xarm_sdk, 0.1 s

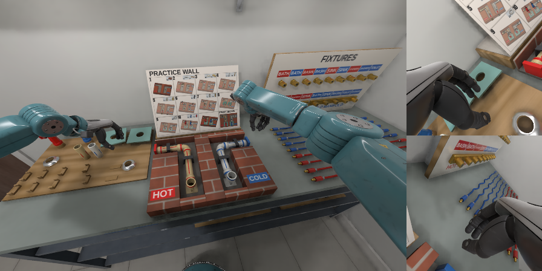R 646 -252 98, -1 -3 -100, 28 -96 2, 11, tips 16 34 124, 24 60 125, 7 60 125. L 543 358 112, 3 -11 -99, -99 10 -4, 41, tips 15 -19 124, 24 -75 125, 6 -74 125. Base. Head 0 43. Camera 155 0 508, 73 0 -68, 0 -100 0
right.set_servo_cartesian([645.6, -251.6, 97.7, 178.8, 1.1, 16.0])
right.set_gripper_position(100)
right.move_thumb(15.6, 34.0, 124.2)
right.move_index(24.0, 60.3, 125.4)
right.move_middle(6.7, 60.5, 124.9)
left.set_servo_cartesian([542.8, 357.8, 111.8, -177.7, -5.9, -96.2])
left.set_gripper_position(361)
left.move_thumb(15.1, -18.9, 124.4)
left.move_index(23.9, -74.8, 125.4)
left.move_middle(6.1, -74.5, 125.2)
base.move(0.0, 0.0, 0.0)
head.move(-0.1, 43.0)

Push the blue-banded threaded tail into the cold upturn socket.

right.set_servo_cartesian([645.7, -251.6, 97.6, 178.7, 1.1, 16.0])
right.set_gripper_position(101)
right.move_thumb(15.6, 33.8, 124.2)
right.move_index(24.3, 60.0, 125.6)
right.move_middle(6.6, 59.9, 124.8)
left.set_servo_cartesian([546.6, 421.8, 113.7, -179.2, -2.5, -98.1])
left.set_gripper_position(358)
left.move_thumb(15.1, -19.1, 124.4)
left.move_index(23.9, -74.6, 125.3)
left.move_middle(6.1, -74.4, 125.3)
